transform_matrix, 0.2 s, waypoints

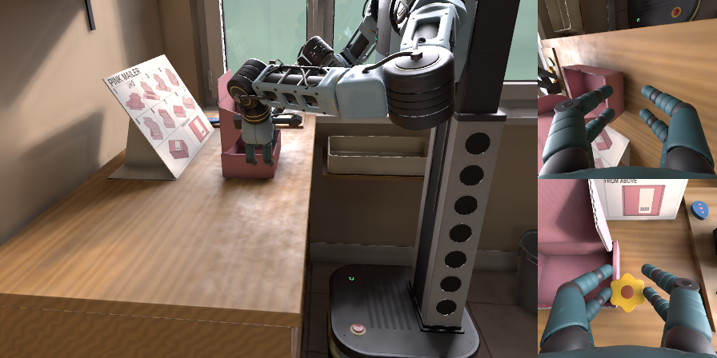R 415 -124 856, 65 -1 -76, -2 -100 0, 36, tips 19 -26 131, 19 26 131, -19 30 132, -19 -31 132. L 396 206 850, -1 -58 -82, 2 82 -58, 36, tips 19 26 131, 19 -26 131, -19 -26 131, -19 25 131. Base. Camera 284 1083 1181, 10 -90 -41, -99 -10 -3
right matrix: 0.763 -0.019 0.646 0.415 -0.013 -1.000 -0.014 -0.124 0.646 0.003 -0.763 0.856; gripper: 0.036; thumb: 0.019 -0.026 0.131; index: 0.019 0.026 0.131; middle: -0.019 0.030 0.132; ring: -0.019 -0.031 0.132
left matrix: -1.000 0.018 -0.009 0.396 0.020 0.816 -0.577 0.206 -0.003 -0.577 -0.817 0.850; gripper: 0.036; thumb: 0.019 0.026 0.131; index: 0.019 -0.026 0.131; middle: -0.019 -0.026 0.131; ring: -0.019 0.025 0.131
base: 0.000 0.000 0.000

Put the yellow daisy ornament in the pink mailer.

right matrix: 0.764 -0.001 0.645 0.419 0.001 -1.000 -0.003 -0.049 0.645 0.003 -0.764 0.850; middle: -0.019 0.003 0.123; ring: -0.019 -0.004 0.124
left matrix: -1.000 0.018 -0.009 0.396 0.020 0.816 -0.578 0.207 -0.003 -0.578 -0.816 0.850; ring: -0.019 0.026 0.131
